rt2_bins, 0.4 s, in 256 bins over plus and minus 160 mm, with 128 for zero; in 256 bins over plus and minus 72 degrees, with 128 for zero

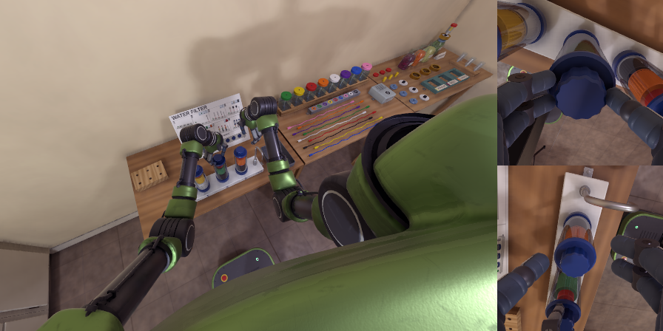R 593 -287 316, 1 0 -100, -95 -30 -1, 54, tips 0 -36 146, 12 35 146, -12 35 147. L 591 -118 252, 0 1 -100, 30 -95 -1, 42, tips 0 30 145, 12 -29 146, -12 -29 146. Base. Camera 94 -32 1009, 45 -23 -87, -45 -89 0

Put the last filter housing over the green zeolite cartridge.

0 128 128 128 128 128 128 145 128 128 128 128 128 128 128 128 128 129 128 128 128 127 159 173 128 128 128 128 128 128 128 128 128 128 128 128
